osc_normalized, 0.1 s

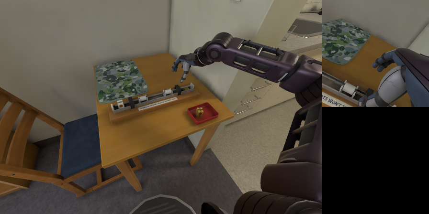R 564 -216 910, 11 30 -95, 99 8 14, 61, tips 13 2 104, 20 76 105, 6 76 105, -8 34 55, -18 33 50. Base. Head -15 47. Camera 128 -23 1209, 66 -17 -73, -26 -97 0

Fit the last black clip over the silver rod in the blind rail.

[-0.043, 0.031, 0.008, 0.065, -0.034, -0.018, -0.51, 0.000, 0.000, 0.000, 0.000, 0.000, 0.000, 0.000, 0.000, 0.000, 0.000, 0.000, 0.000, 0.000, 0.000, 0.000, 0.000, 0.000, 0.000, 0.000, 0.000]
